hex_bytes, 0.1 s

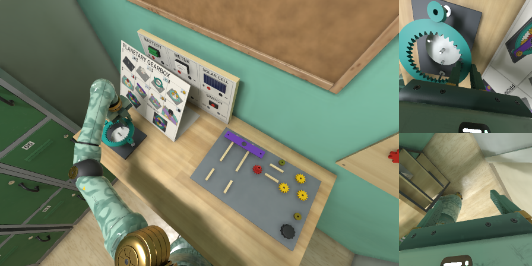R 496 589 -453, 0 100 0, 46 0 -89, 110. L -365 698 418, 1 100 -2, 58 1 82, 22. Camera 776, -4 89 45, 100 4 0

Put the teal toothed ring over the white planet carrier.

80180080080080080000080F7FA806800800800EFA
